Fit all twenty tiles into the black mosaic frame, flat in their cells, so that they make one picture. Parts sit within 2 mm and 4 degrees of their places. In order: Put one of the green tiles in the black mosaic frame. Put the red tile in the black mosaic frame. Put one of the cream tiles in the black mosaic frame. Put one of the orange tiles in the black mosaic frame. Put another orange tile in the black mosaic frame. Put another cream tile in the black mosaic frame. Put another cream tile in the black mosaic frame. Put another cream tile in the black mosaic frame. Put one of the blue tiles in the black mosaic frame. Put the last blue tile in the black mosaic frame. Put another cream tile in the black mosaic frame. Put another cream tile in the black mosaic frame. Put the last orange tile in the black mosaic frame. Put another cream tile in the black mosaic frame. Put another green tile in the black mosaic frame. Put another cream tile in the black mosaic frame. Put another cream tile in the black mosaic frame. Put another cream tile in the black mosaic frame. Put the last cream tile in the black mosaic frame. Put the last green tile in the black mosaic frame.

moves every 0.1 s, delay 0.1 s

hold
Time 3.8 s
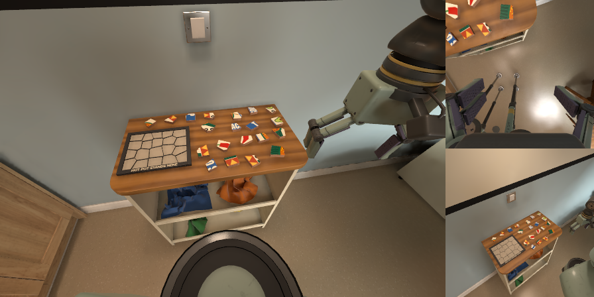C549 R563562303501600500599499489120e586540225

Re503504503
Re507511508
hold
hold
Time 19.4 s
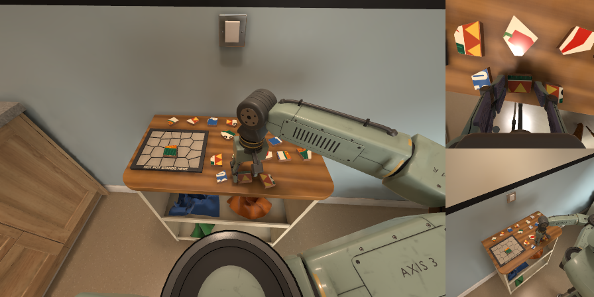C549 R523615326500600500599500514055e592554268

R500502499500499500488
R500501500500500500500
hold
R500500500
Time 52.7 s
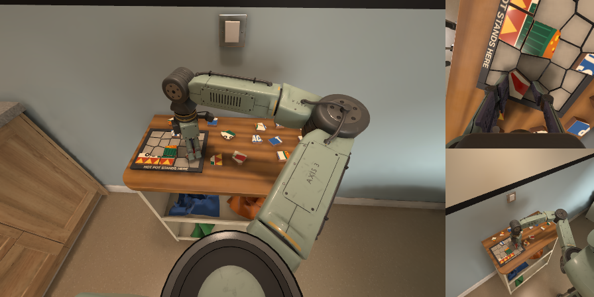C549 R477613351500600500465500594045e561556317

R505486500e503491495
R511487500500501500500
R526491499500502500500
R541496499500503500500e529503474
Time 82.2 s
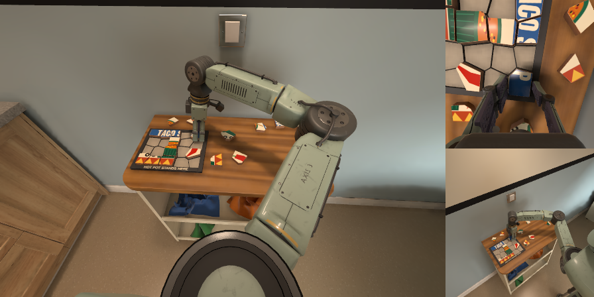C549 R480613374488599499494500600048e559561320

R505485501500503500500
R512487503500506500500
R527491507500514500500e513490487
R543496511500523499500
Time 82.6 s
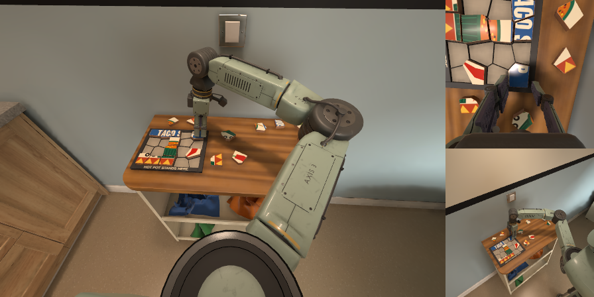C549 R486607375488599501506500600045e562558317

R554499513500529499500
R560500514499533499500e523495476
R560500514499533499500e519493478
R561500515499533499500e516494480
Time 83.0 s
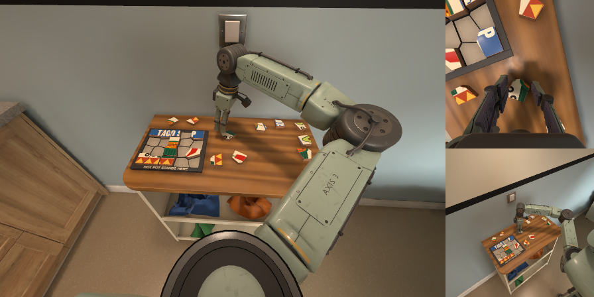C549 R508607380490599505545500589045e570557309

R560500514499533499500e513496483
R562500515499534498500e511498485
R560500514499532498500e507497489
R561501514499532499500e505497492
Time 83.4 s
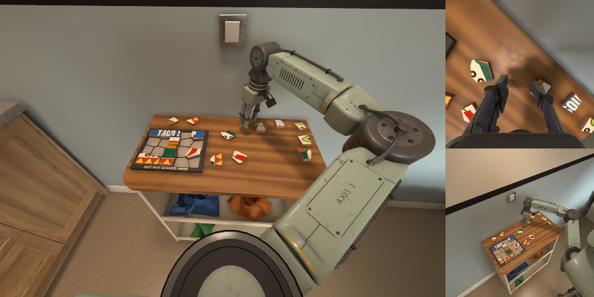C549 R535607387495600507583501556045e576555302

R559501514499532499500e502498497
R558502514499532499500e501501498
R547505511500526499500e500502502
R533508508500518499500e499503503
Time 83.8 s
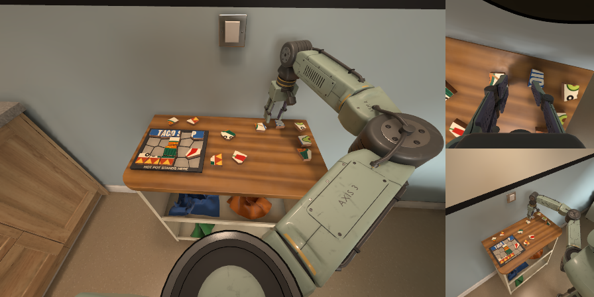C549 R562608393499600507600501508045e577555300

R517509505500509499500
R505509502500503499500
R500506500
R499503500
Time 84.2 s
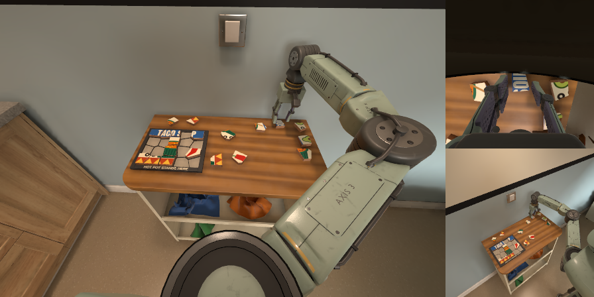C549 R567611394500600507600500499045e577557301

R500501500
hold
hold
R500505500
R501509500500499500500
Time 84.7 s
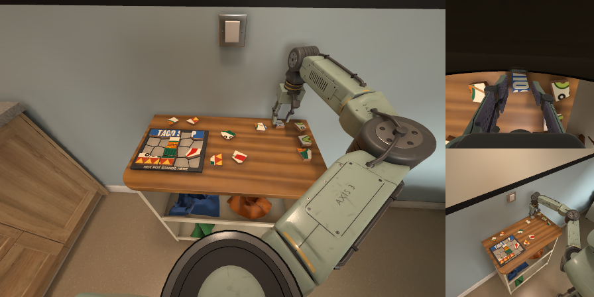C549 R567612394500600507600500499045e577557300

R502510500
R501508500
R500504500
R500502500500500500487
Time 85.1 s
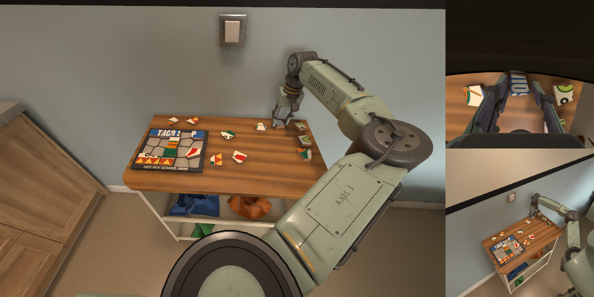C549 R567615394500600507600500500045e578559300

hold
R500500499500501500500
hold
R500498500
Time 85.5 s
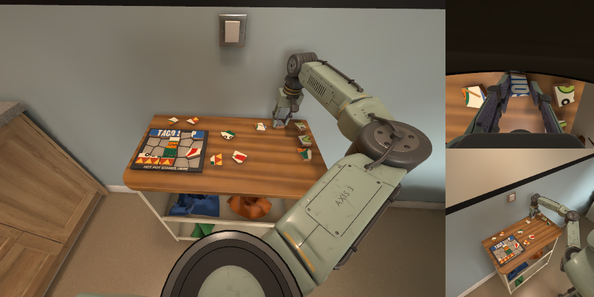C549 R567616394500600507600500499037e578559300

R500490500
R500482500500500500495
R496479499500502500500e496486501
R488481498500505500500
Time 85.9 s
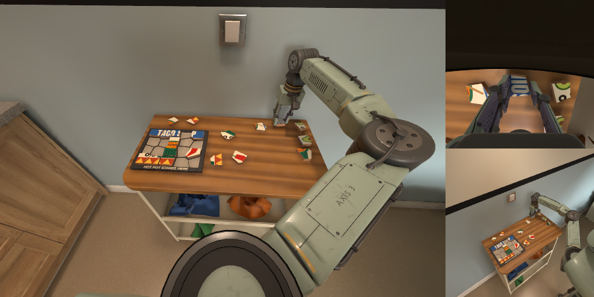C549 R567611394500600507600500498036e577556300

R471486495500512500500
R455493492500520500500
R445497490499525500500e492487504
R440499489499527501500e489485507
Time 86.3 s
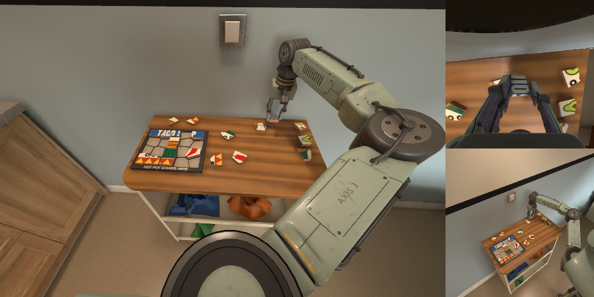C549 R553606392502600507597499476036e575551301

R437500488500528501500e487490511
R438500488500529500500e487500515
R438500488499529500500e483500519
R438500488499529501500
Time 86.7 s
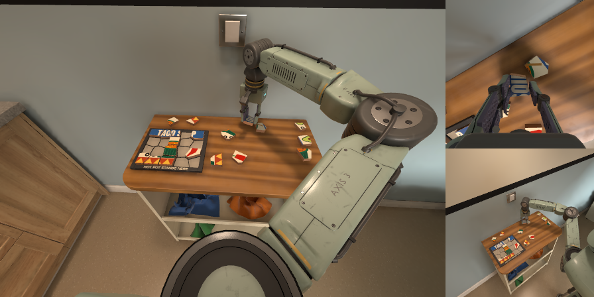C549 R525606386505600506578500438036e568548307

R439500488500528501500e478503523
R438500488500528500500
R438500489500529500500
R437500488500529500500e465492522
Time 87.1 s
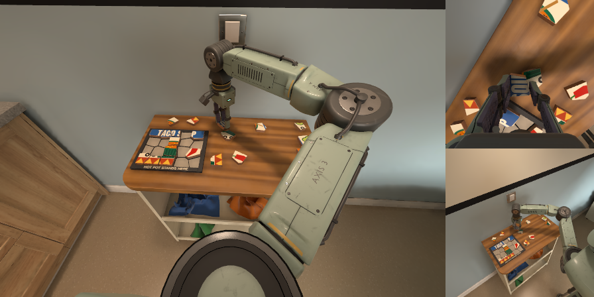C549 R502606382507600504551500414036e561548314

R439500488500528501500e463491520
R442501489500527501500e463493518
R451503491500523501500e468497515
R465505493500516500500e475499511
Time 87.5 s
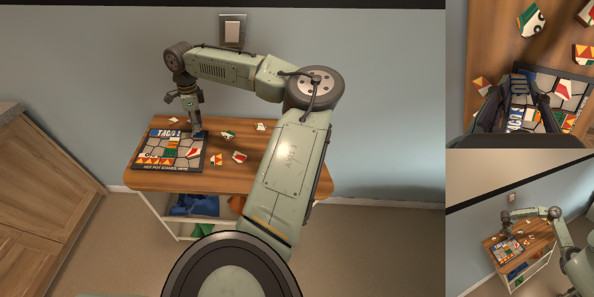C549 R475606376507600501511500401036e544545324

R482506496500509500500
R493506499
R500504500500501501500
R501503500
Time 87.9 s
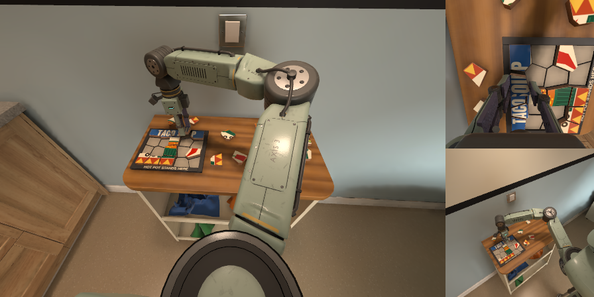C549 R465609374507600500495500400036e537545327

hold
R500500500
hold
hold
R501505501500499500500
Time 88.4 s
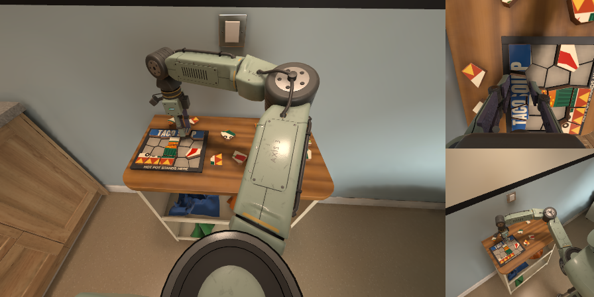C549 R465609374507600500495500400036e538545327

R501509501
R501510501
R501508501
R500505500
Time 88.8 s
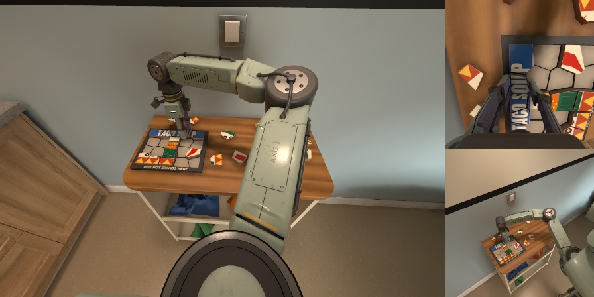C549 R466613375507600500496500400036e538547327

R500503500500500500510
R500501500500500500505
hold
hold
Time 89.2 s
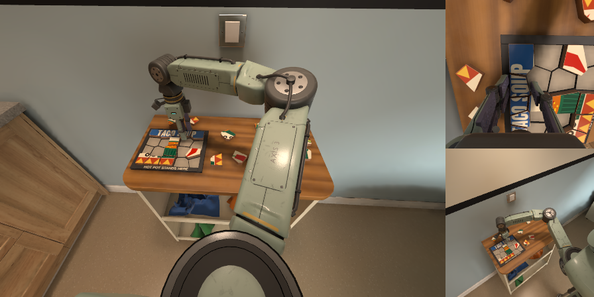C549 R466614375507600500496500400042e538548328

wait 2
R500494500
R500488501500499500506
R500485503500497500500
R502487508500493501500
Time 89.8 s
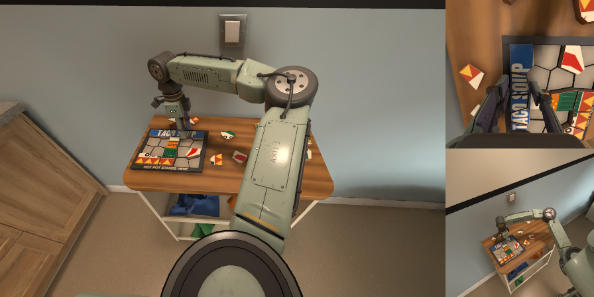C549 R466610375507600500497500400044e538546327

R504491519500485502500e498501501
R507496530500477503500e495507505
R509500537499471503500e493514508
R509503539499469503500e490517509
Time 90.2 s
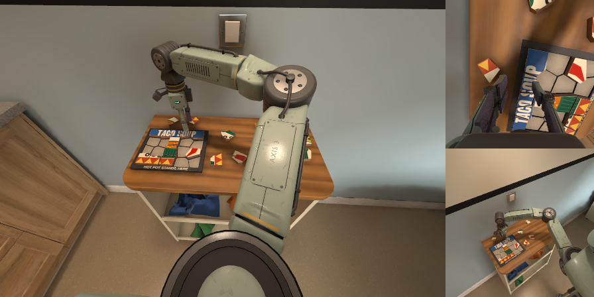C549 R467607383504600501518500402047e537548328

R507506532500474503500e490514508
R505508523500481502500
R503508512500489501500
R501508505
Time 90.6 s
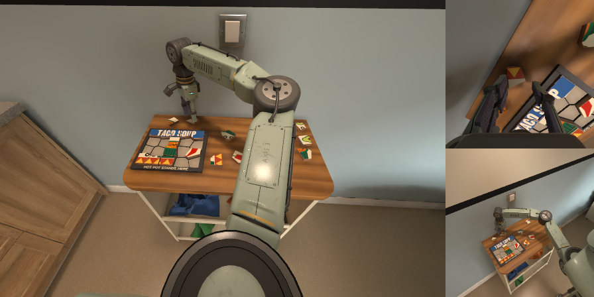C549 R471609397500600499554500416047e533554331

R500506501501499500500
hold
R500501500
hold
